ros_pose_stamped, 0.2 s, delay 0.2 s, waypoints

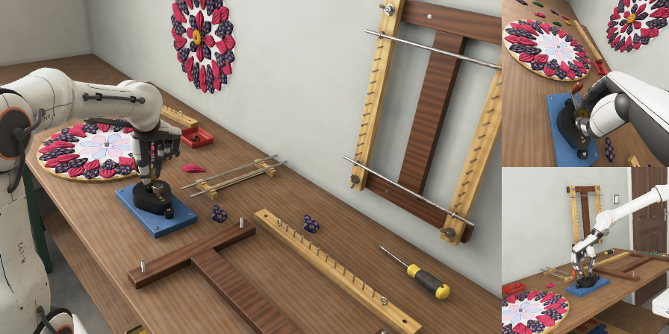R 475 358 901, -1 1 -100, 69 72 0, 18, tips 22 43 176, 34 80 178, 9 83 178, -14 58 83, -30 58 75. Base. Camera 7 -564 1524, 57 65 -50, 77 -64 5
pose: {position: {x: 0.4747, y: 0.3581, z: 0.9008}, orientation: {x: -0.372, y: -0.928, z: -0.003, w: 0.005}}
gripper: {position: 0.0176}
thumb: {thumb_x: 0.0223, thumb_y: 0.0426, thumb_z: 0.1760}
index: {index_x: 0.0336, index_y: 0.0802, index_z: 0.1777}
middle: {middle_x: 0.0089, middle_y: 0.0827, middle_z: 0.1777}
ring: {ring_x: -0.0141, ring_y: 0.0580, ring_z: 0.0827}
little: {little_x: -0.0303, little_y: 0.0581, little_z: 0.0749}
base: {forward: 0.0000, left: 0.0000, turn_left: 0.000}

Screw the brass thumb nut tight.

pose: {position: {x: 0.4744, y: 0.3561, z: 0.9010}, orientation: {x: -0.519, y: -0.855, z: 0.001, w: 0.006}}
gripper: {position: 0.0017}
thumb: {thumb_x: 0.0264, thumb_y: 0.0879, thumb_z: 0.1568}
index: {index_x: 0.0287, index_y: 0.0575, index_z: 0.1673}
middle: {middle_x: 0.0074, middle_y: 0.0585, middle_z: 0.1649}
ring: {ring_x: -0.0144, ring_y: 0.0606, ring_z: 0.0790}
little: {little_x: -0.0301, little_y: 0.0589, little_z: 0.0726}
